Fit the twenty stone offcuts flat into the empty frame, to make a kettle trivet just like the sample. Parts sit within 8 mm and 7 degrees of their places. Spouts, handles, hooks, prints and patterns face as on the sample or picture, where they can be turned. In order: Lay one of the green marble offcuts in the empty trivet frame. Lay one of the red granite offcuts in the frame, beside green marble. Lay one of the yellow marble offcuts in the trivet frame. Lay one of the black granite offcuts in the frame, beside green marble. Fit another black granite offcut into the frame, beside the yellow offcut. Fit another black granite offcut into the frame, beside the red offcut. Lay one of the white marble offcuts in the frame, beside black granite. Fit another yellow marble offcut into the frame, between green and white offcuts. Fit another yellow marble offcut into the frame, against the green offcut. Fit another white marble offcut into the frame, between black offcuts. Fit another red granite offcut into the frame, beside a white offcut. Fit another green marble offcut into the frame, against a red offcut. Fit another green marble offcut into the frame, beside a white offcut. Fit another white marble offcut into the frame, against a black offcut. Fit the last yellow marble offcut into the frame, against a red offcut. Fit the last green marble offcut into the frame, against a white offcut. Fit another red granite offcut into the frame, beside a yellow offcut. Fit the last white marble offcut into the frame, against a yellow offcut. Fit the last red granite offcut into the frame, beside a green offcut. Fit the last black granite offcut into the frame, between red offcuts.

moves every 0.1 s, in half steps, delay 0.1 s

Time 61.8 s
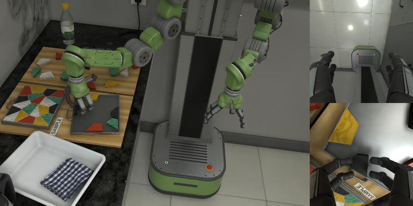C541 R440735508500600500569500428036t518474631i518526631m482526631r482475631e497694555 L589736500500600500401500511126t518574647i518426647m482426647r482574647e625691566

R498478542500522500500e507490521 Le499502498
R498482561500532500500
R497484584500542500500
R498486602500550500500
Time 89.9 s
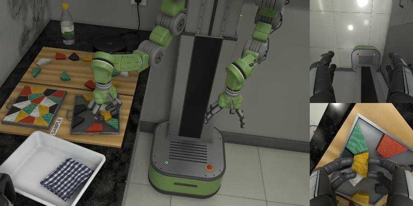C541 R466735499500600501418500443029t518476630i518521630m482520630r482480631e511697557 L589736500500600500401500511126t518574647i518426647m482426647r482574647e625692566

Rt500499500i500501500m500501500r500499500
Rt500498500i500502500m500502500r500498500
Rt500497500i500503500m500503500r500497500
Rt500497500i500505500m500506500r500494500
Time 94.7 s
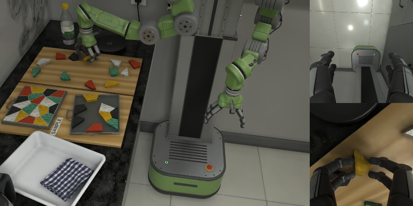C541 R435738602500600500576500435027t518479630i518522630m482522630r482478631e510686587 L589736500500600500401500511126t518574647i518426647m482426647r482574647e625692566

Rt500502500i500495500m500495500r500505500
Rt500499500i500495500m500501500r500501500
Ri500498499m500498499r500502499
R500500500t500501499i500495497m500494497r500506497
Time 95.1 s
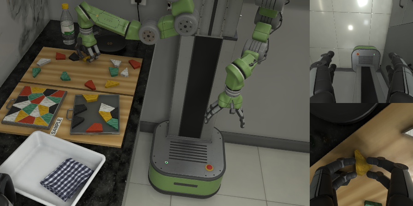C541 R435738602500600500576500435021t518481631i518518631m482519631r482481631e510686587 L589736500500600500401500511126t518574647i518426647m482426647r482574647e625692566

Rt500501499i500497498m500496498r500504498
R501496502
R503490501
R503482501
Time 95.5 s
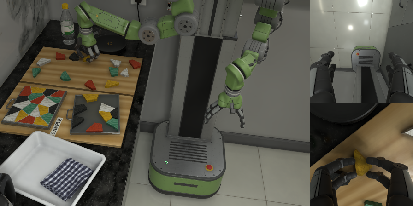C541 R435738602500600500576500435021t518480630i518518631m482519631r482481631e510686587 L589736500500600500401500511126t518574647i518426647m482426647r482574647e625692566

R502476499
R504472491500504500500
R509470479502508499500i500497498m500496498
R516474459500514500500r500505498
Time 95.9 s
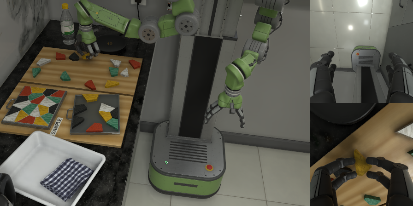C541 R435733601499600500574500433021t518480630i518518631m482519631r482481631e510684586 L589736500500600500401500511126t518574647i518426647m482426647r482574647e625692566

R520478441500520500500
R526484419500528500500
R531488400500536500500t500502499i500496498m500495498
R536496388499540498500r500506497
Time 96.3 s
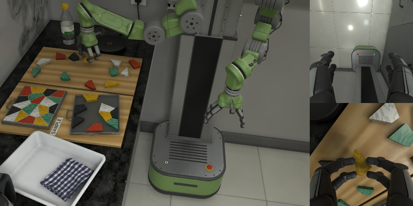C541 R440729586499600501562501421021t518480630i518518630m482519630r482481631e514684583 L589736500500600500401500511126t518574647i518426647m482426647r482574647e625692566

R537498383497542499500
R536500381497544499500
R537500378497544499500
R537500378497544499500
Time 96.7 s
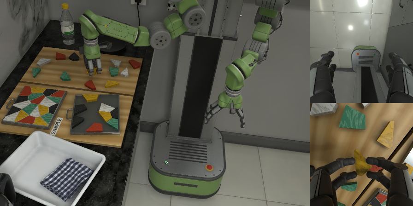C541 R447728560500600501534501406021t518480630i518518630m482519630r482481631e519687580 L589736500500600500401500511126t518574647i518426647m482426647r482574647e625692566

R537498378497544499500
R537498378497542499500
R537498378498542501500
R539500377498544501500
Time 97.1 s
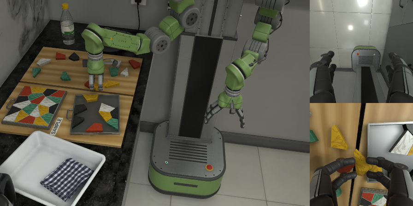C541 R456728531499600501498501400021t518480630i518518630m482519630r482481631e516691572 L589736500500600500401500511126t518574647i518426647m482426647r482574647e625692566

R539500377497544499500
R538498380497544499500
R536496381497542499500
R534496389497540499500
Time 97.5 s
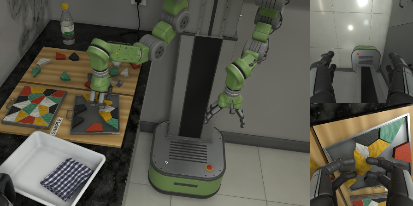C541 R464729504500600501466501406021t518480630i518518630m482519630r482481631e510693559 L589736500500600500401500511126t518574647i518426647m482426647r482574647e625692566

R530498403497536499500
R525498422498528501500
R520496441498522501500
R512502461497514499500
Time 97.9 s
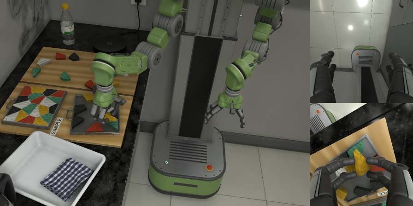C541 R469729488500600502448501415021t518480630i518518630m482519630r482481631e508693549 L589736500500600500401500511126t518574647i518426647m482426647r482574647e625692566

R507508475497508499500
R505510488498504501500
R504508495498502501500
R502506499
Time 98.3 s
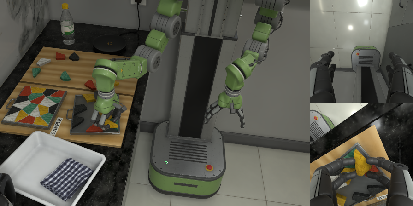C541 R471731483500600501443501418021t518480630i518518630m482519630r482481631e507695545 L589736500500600500401500511126t518574647i518426647m482426647r482574647e625692566

hold
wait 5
R502498503
hold
hold
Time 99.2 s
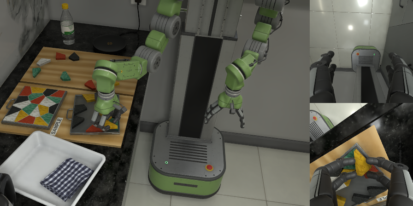C541 R471732483500600501443501418021t518480630i518518630m482519630r482481631e508696545 L589736500500600500401500511126t518574647i518426647m482426647r482574647e625692566

hold
R502500503500504500500
R504502503500506500500
R504504503
R503506501498502501500
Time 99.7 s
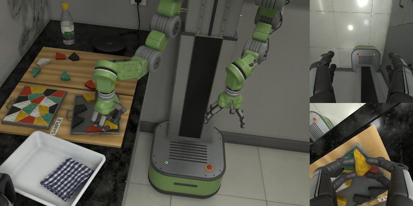C541 R471732483500600501441501419021t518480630i518518630m482519630r482481631e508696545 L589736500500600500401500511126t518574647i518426647m482426647r482574647e625692566

R501508502
R501508502
R501506502
R503504501i500497499m500496498r500505497
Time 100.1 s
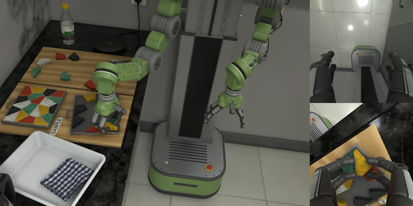C541 R471734483500600500440500420021t518480630i518518630m482519630r482481631e508697546 L589736500500600500401500511126t518574647i518426647m482426647r482574647e625692566

R504502503t500501500i500499500m500499500r500502500
R501500502t500499500i500501500m500501500r500499500
R501500502t500498500r500498500
Rt500497500i500503500m500503500r500497500
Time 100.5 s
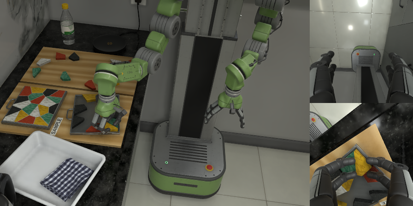C541 R471735483500600500440500420021t518480630i518518631m482519631r482481631e508698546 L589736500500600500401500511126t518574647i518426647m482426647r482574647e625692566

Rt500498500i500504500r500497500
hold
hold
hold
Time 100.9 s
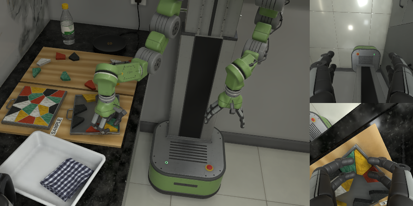C541 R471736483500600500440500420028t518478630i518521631m482522631r482478631e508698546 L589736500500600500401500511126t518574647i518426647m482426647r482574647e625692566

hold
R501492502
R500486504
R494480510500498500500
R488478520500492500500t500498501i500502500m500502500r500498500
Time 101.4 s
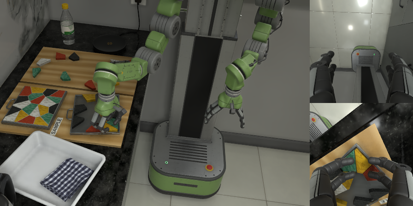C541 R470733484500600500441500420028t518478630i518522631m482522631r482478631e508697546 L589736500500600500401500511126t518574647i518426647m482426647r482574647e625692566

R474480535500486500500t500497501i500503500m500503500r500497500
R460482552500482500500t500497500i500503500r500497500
R445488570500474500500
R435494585502468499500
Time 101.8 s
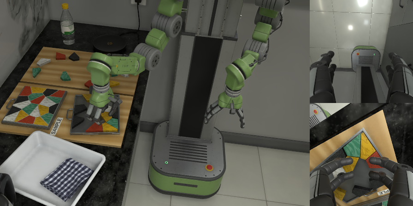C541 R464730492500600500450500413034t518475631i518525631m482525631r482475631e506695549 L589736500500600500401500511126t518574647i518426647m482426647r482574647e625692566

R427498594502464499500
R422498599501462502500
R420498602501460502500
R420498602501460502500
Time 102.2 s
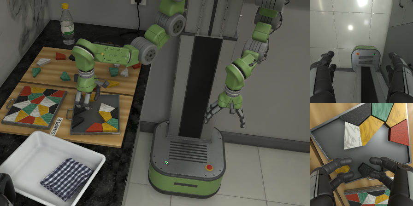C541 R447730512500600500475500403035t518474630i518525631m482525631r482475631e503694558 L589736500500600500401500511126t518574647i518426647m482426647r482574647e625692566

R420498602501460502500
R420498602501462502500
R420498602501462502500
R420496602501460502500
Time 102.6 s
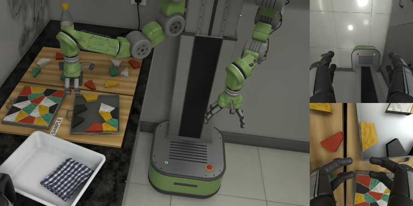C541 R429730534500600499504499400035t518474630i518525631m482525631r482475631e497691565 L589736500500600500401500511126t518574647i518426647m482426647r482574647e625692566

R422496601501460502500
R422496601501460502500
R422498601501462502500
R420498602501462502500
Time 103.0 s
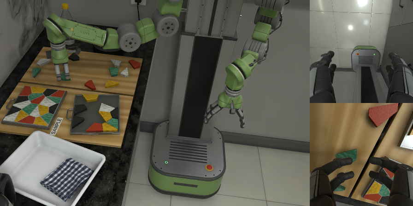C541 R412730556501600499534499406035t518474630i518525631m482525631r482475631e486687572 L589736500500600500401500511126t518574647i518426647m482426647r482574647e625692566

R420498602501460502500
R421496600501460502500
R429496590502466503500
R440496577502472503500
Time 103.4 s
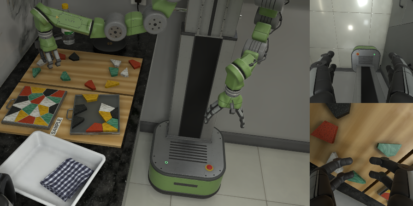C541 R395730578501600499559499419035t518474630i518525631m482525631r482475631e472679580 L589736500500600500401500511126t518574647i518426647m482426647r482574647e625692566

R454502560501476502500
R464508546499480503500
R477512529499488503500
R486508517502494503500
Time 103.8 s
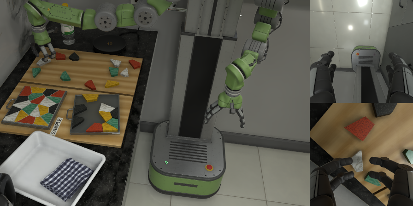C541 R385731590501600499572499430035t518474630i518525631m482525631r482475631e462671586 L589736500500600500401500511126t518574647i518426647m482426647r482574647e625692566

R494504506
R500502500
hold
Re496466500
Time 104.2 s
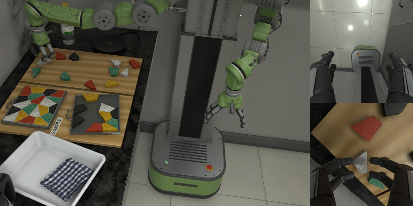C541 R383733592500600500573500431035t518474630i518525631m482525631r482475631e461671587 L589736500500600500401500511126t518574647i518426647m482426647r482574647e625692566

hold
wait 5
R502504499
R502512499
R502516499
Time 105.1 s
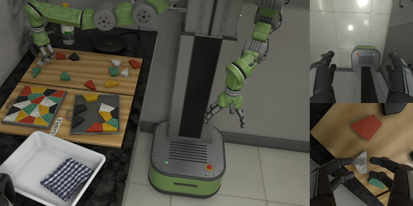C541 R383734591500600500573500431035t518474630i518525631m482525631r482475631e461671587 L589736500500600500401500511126t518574647i518426647m482426647r482574647e625692566

R503516501
R503516501
R503512501t500505500i500497500m500497500r500503500
Rt500507500i500495500m500495500r500505500
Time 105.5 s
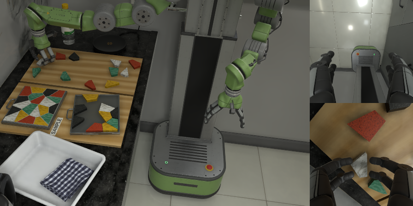C541 R383738591500600500573501431034t518475630i518525631m482525631r482475631e461672586 L589736500500600500401500511126t518574647i518426647m482426647r482574647e625692566

Ri500495500m500495500r500505500
Ri500495500m500495500r500505500
Ri500495500m500495500r500505500
Rt500501500i500495500m500499500r500501500
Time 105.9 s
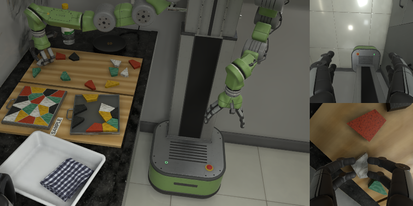C541 R383738591499600500573501431023t518481631i518520631m482520631r482479632e461672586 L589736500500600500401500511126t518574647i518426647m482426647r482574647e625692566

Rt500498499i500497498m500497498r500504497
Rt500500498i500495497m500494497r500507496
Rm500495497
R501494502
R501488502i500497499m500497499r500506498
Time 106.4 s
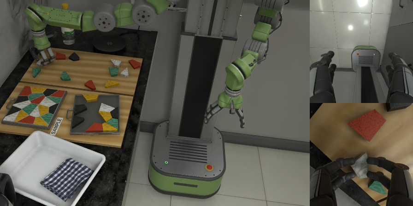C541 R383738591500600500573501431023t518480630i518519631m482519630r482478631e461672586 L589736500500600500401500511126t518574647i518426647m482426647r482574647e625692566

R503480501
R504476500499498498500t500500501
R509472492499490498500i500497498
R515470482500482500500t500501500m500496498r500506497
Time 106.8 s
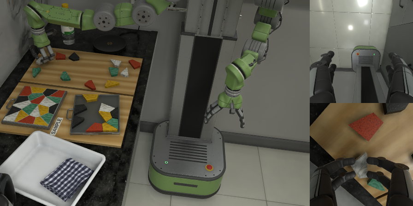C541 R384734591500600500574500432023t518480630i518519631m482519631r482478631e461671586 L589736500500600500401500511126t518574647i518426647m482426647r482574647e625692566

R526472465500468500500i500496498r500507497
R536476450500452500500t500501499m500495498
R549484431500434500500
R559490417500420500500
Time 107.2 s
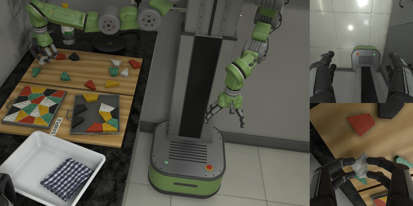C541 R391729580499600500593501463023t518480630i518519630m482519631r482478632e468675581 L589736500500600500401500511126t518574647i518426647m482426647r482574647e625692566

R566494406499408498500
R571496401499402498500
R571498398499400498500
R573500397499400498500
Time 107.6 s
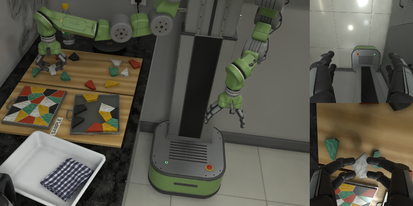C541 R403728561499600500597501524023t518480630i518519630m482519631r482478632e477678575 L589736500500600500401500511126t518574647i518426647m482426647r482574647e625692566

R572500395499400498500
R570500396500400500500
R571498398500400500500
R573498397499400498500
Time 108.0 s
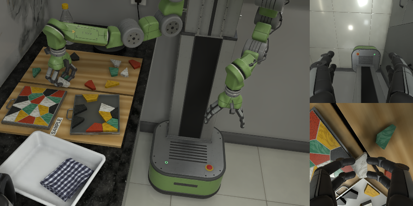C541 R418728538499600500555500584023t518480630i518519630m482519631r482478632e488679567 L589736500500600500401500511126t518574647i518426647m482426647r482574647e625692566

R571498398499402498500
R571498401499402498500
R566498408499410498500
R557498418499420498500
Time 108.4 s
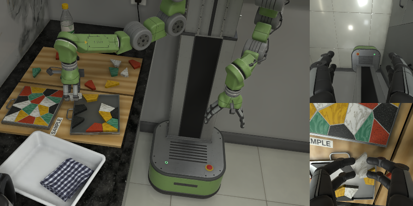C541 R435728514500600501477499597023t518480630i518519630m482519631r482478632e497677559 L589736500500600500401500511126t518574647i518426647m482426647r482574647e625692566

R546498435499436498500
R537498452497452499500
R525502467498466501500
R517510481498478501500
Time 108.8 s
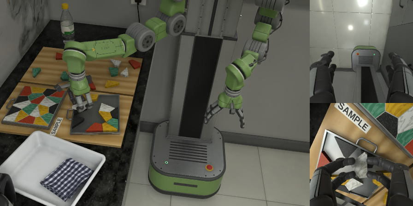C541 R443729503500600500444500583023t518480630i518519630m482519631r482478632e499675555 L589736500500600500401500511126t518574647i518426647m482426647r482574647e625692566

R509512491499490498500
R504510495499496498500
R503504498
R503500501
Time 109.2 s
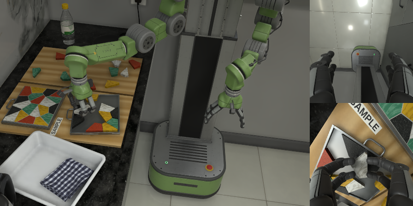C541 R444731501501600500437500578023t518480630i518519630m482519631r482478632e499676553 L589736500500600500401500511126t518574647i518426647m482426647r482574647e625692566

hold
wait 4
R502498503
hold
hold
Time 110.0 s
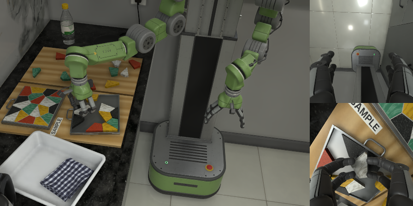C541 R444732501501600500437500578023t518480630i518519630m482519631r482478632e499676554 L589736500500600500401500511126t518574647i518426647m482426647r482574647e625692566

R501496502r500508496
hold
R501498502
R501500502501498502500
R499502503
R499504503
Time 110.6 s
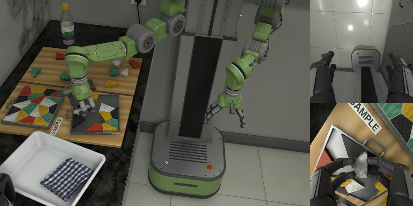C541 R444732501500600500437500578023t518480630i518519630m482519631r482478631e499676554 L589736500500600500401500511126t518574647i518426647m482426647r482574647e625692566

R501506502
R501510502
R501510502i500495498
R500506500
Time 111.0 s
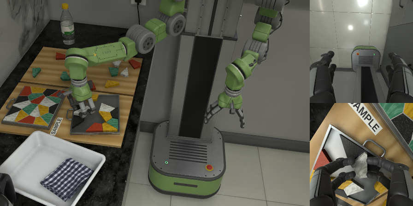C541 R443734501500600501437499577023t518480630i518519630m482519631r482478631e499677554 L589736500500600500401500511126t518574647i518426647m482426647r482574647e625692566

R501504502i500497498m500496498r500506497
R501504502t500501500i500499499m500499499r500502499
Rt500499500i500501500m500501500r500499500
R503498501t500498500i500502500m500502500r500498500
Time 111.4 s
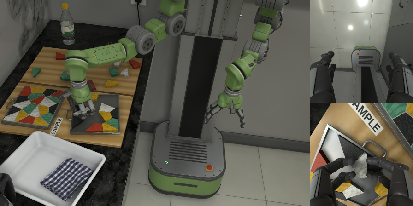C541 R443736501500600501437500577023t518480630i518519630m482519630r482478631e499678553 L589736500500600500401500511126t518574647i518426647m482426647r482574647e625692566

Rt500497500i500503500m500503500r500497500
Rt500497500i500504500m500504500
Ri500504500r500499499
hold
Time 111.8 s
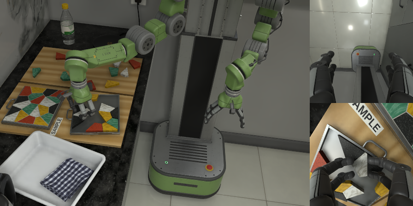C541 R443735501500600500437500577030t518477630i518523630m482523631r482476631e499678553 L589736500500600500401500511126t518574647i518426647m482426647r482574647e625692566

hold
Rt500499501
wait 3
R501492502
R502486503500502500500
R503480510500508500500
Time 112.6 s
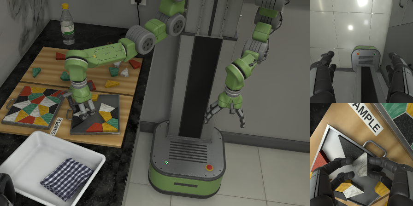C541 R443735501500600500437500578033t518476631i518524630m482524631r482476631e499678553 L589736500500600500401500511126t518574647i518426647m482426647r482574647e625692566

R503480517500516500500t500498500i500502500m500503500r500497500
R502478529498530501500e507494517
R503482542500544500500m500502500r500498500
R504486555500558500500
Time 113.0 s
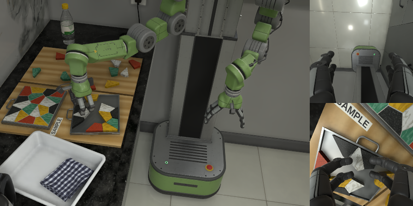C541 R443730506500600500455500589036t518474631i518526630m482526631r482474631e501677557 L589736500500600500401500511126t518574647i518426647m482426647r482574647e625692566

R503494567500572500500
R504496576500582500500
R504498580502586499500
R502498581502588499500
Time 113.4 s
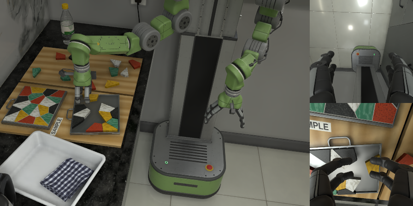C541 R444729520500600499504501600036t518474631i518526630m482526631r482474631e505680564 L589736500500600500401500511126t518574647i518426647m482426647r482574647e625692566

R503500583500590500500
R505500582500590500500
R504500580502586499500
R503500571502578499500
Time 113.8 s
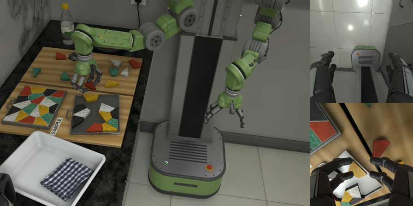C541 R444729537499600499566501576036t518474631i518526630m482526631r482474631e510684572 L589736500500600500401500511126t518574647i518426647m482426647r482574647e625692566

R503500563502568499500
R502506549502554499500
R501512538502540499500
R501514527500526500500
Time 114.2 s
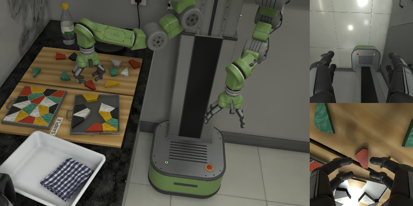C541 R444730549500600500593500538036t518474631i518526630m482526631r482474631e514687576 L589736500500600500401500511126t518574647i518426647m482426647r482574647e625692566

R502510515500516500500
R502506508
hold
R501500502
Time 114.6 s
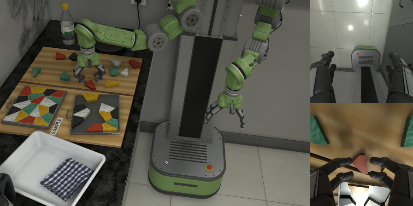C541 R444733552500600500596500528036t518474631i518526630m482526631r482474631e515689577 L589736500500600500401500511126t518574647i518426647m482426647r482574647e625692566

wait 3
R503506501
R503512501
R503518501
R500518500
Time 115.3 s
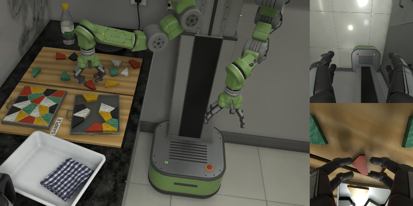C541 R444734552500600500596500528036t518474631i518526630m482526631r482474631e515689577 L589736500500600500401500511126t518574647i518426647m482426647r482574647e625692566

R501516502
R501510502t500504500i500497500m500497500r500503500
Rt500506500i500495500m500495500r500505500
Rm500495500r500505500
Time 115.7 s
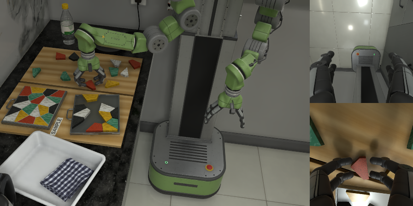C541 R444738552500600500596500528035t518474631i518526630m482526631r482474631e515691577 L589736500500600500401500511126t518574647i518426647m482426647r482574647e625692566

Ri500495500m500495500r500505500
Rt500502500i500495500m500495500r500505500
R501500502i500495500m500495500r500505500
Rt500502500i500495500m500501500r500500499
